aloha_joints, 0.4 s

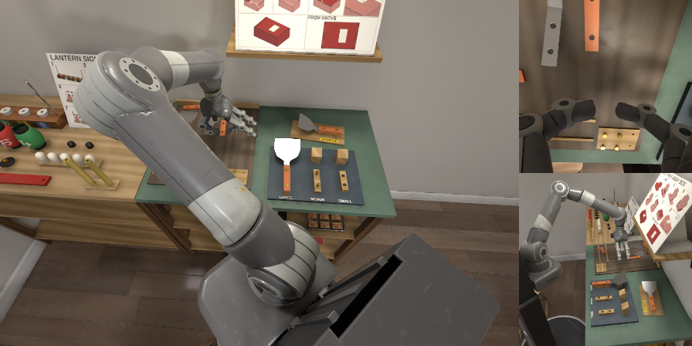R joints -22 49 -58 98 23 71 60, 585 -193 97, -4 -4 -100, -64 -77 6, 24, tips 0 -24 158, 30 124 157, 0 22 160, -30 124 157. Torso joints 733. Base. Head -40 56. Camera -5 111 770, 43 -36 -83, -64 -77 0
[-0.385, 0.848, -1.019, 1.712, 0.407, 1.247, 1.040, 0.15, 0.000, -0.024, 0.158, 0.030, 0.124, 0.157, 0.000, 0.022, 0.160, -0.030, 0.124, 0.157, 0.733, 0.000, 0.000, 0.000, -0.690, 0.973]

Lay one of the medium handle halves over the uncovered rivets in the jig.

[-0.226, 1.022, -0.935, 1.395, 0.416, 1.349, 1.078, 0.16, 0.000, -0.024, 0.158, 0.030, 0.125, 0.157, 0.000, 0.023, 0.160, -0.030, 0.124, 0.157, 0.733, 0.000, 0.000, 0.000, -0.690, 0.974]
